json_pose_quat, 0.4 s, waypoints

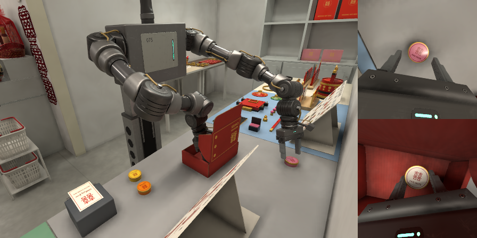R 454 -31 29, 27 11 -96, 39 -92 0, 55. L 714 224 45, 26 -11 -96, -40 -92 0, 76. Base. Camera 885 -626 577, -65 63 -43, 71 71 -4
{"right": {"position": [0.454, -0.031, 0.029], "rotation": [0.030, -0.970, -0.194, -0.144], "gripper": 0.055}, "left": {"position": [0.714, 0.224, 0.045], "rotation": [0.030, 0.969, -0.200, 0.141], "gripper": 0.076}, "base": [0.000, 0.000, 0.000]}

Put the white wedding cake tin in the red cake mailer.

{"right": {"position": [0.456, -0.032, 0.021], "rotation": [0.031, -0.970, -0.194, -0.145], "gripper": 0.052}, "left": {"position": [0.721, 0.221, 0.018], "rotation": [0.028, 0.969, -0.200, 0.143]}}
